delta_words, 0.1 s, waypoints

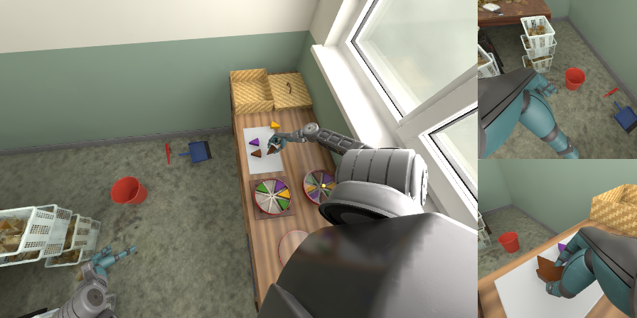R 184 816 451, -44 81 -39, -65 0 76, 16, tips 15 24 125, 15 67 126, 7 44 66, -10 42 59. L -424 680 -33, 23 81 55, 96 -29 2, 96, tips 15 12 123, 21 -106 124, 4 -106 125, -13 -107 122. Base. Camera 910, 0 90 43, 100 0 0

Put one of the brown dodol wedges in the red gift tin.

R left 5 near 64 ccw 18 close 14t501507499i501493499m500500500r500500500 L right 0 B500500500
